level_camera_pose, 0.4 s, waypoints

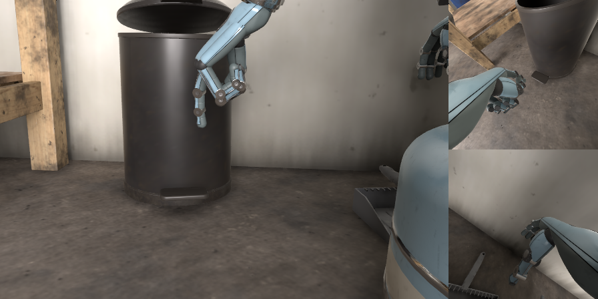R 446 61 873, 0 100 0, 6 0 100, 108, tips 16 23 126, 25 155 127, 7 155 127, -11 156 122, -28 156 103. L 26 100 649, 48 88 8, 85 -44 -28, 0, tips 34 -119 86, 31 -167 126, 6 -62 69, -10 -58 62, -22 -58 57. Camera 336, 1 25 97, 100 -2 0
R612515468500600500506500600108t500500500i500500500m500500500r500500500l500500500 L506525412548588508585456472000t500500500i500500500m500500500r500500500l500500500

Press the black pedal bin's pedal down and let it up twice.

L509520407548587508585456471000t500500501r500500501l501500500
